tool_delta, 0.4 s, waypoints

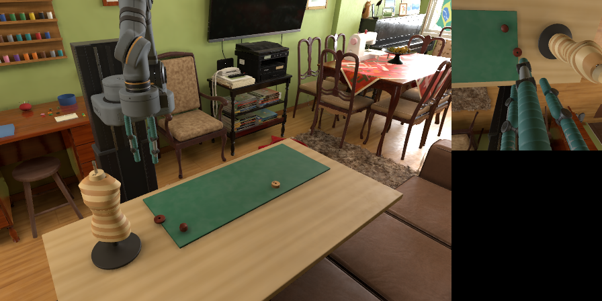R -230 431 740, -1 100 -1, -18 -1 -98, 48. Base. Camera 1526, 0 49 87, 100 1 0

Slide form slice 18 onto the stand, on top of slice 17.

R620427555500501481500
